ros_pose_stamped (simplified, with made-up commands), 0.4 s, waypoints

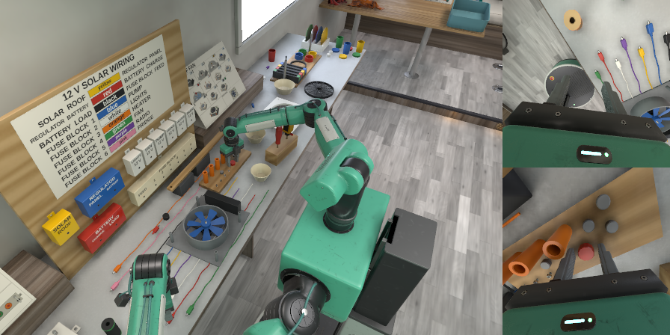R 639 -426 33, 0 0 -100, -33 -94 0, 40. L 408 335 209, 0 1 -100, 76 -65 -1, 56. Base. Camera 14 584 1160, 33 -63 -70, -88 -47 1
right_pose: {position: {x: 0.6387, y: -0.4261, z: 0.0330}, orientation: {x: -0.986, y: 0.167, z: 0.002, w: 0.000}}
right_gripper: {position: 0.0401}
left_pose: {position: {x: 0.4081, y: 0.3345, z: 0.2087}, orientation: {x: -0.909, y: -0.418, z: 0.000, w: 0.003}}
left_gripper: {position: 0.0563}
base: {forward: 0.0000, left: 0.0000, turn_left: 0.000}

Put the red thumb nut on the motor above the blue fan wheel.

right_pose: {position: {x: 0.6384, y: -0.4263, z: 0.0328}, orientation: {x: -0.986, y: 0.167, z: 0.003, w: 0.000}}
right_gripper: {position: 0.0165}
left_pose: {position: {x: 0.4081, y: 0.3347, z: 0.2087}, orientation: {x: -0.908, y: -0.418, z: 0.000, w: 0.003}}
